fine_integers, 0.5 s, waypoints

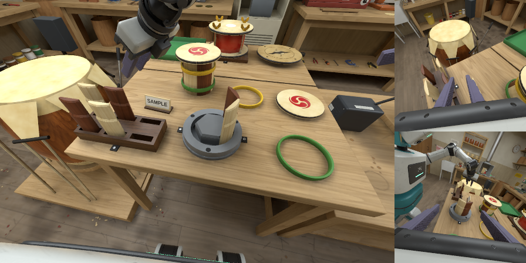R 381 -291 277, 17 92 -36, 98 -12 16, 128. L 539 227 197, 32 62 -72, 89 -45 1, 36. Base. Head 6 49. Camera 147 8 403, 65 6 -76, 10 -100 0
38090,-29092,27692,-15389,-15271,-12202,12800,53862,22724,19705,-22179,-13636,-8966,3565,0,0,0,980,8595

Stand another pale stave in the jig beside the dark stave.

38076,-29122,27678,-15389,-15274,-12196,12800,50559,36247,17886,-18975,-17121,-7265,3865,1,8,-3,974,8592
